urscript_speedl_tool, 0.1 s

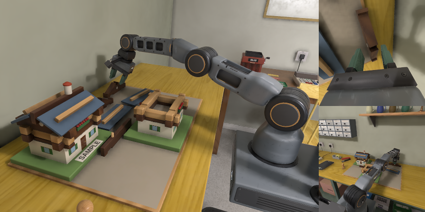R -178 357 1005, -35 93 13, -86 -37 34, 45. Base. Camera 1289, 2 44 90, 100 -6 0

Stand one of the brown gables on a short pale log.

speedl(in_tool([-0.005, -0.003, 0.063, 0.00, 0.00, 0.00]), a=5)
rq_move(133)
set_base([0.000, 0.000, 0.00])
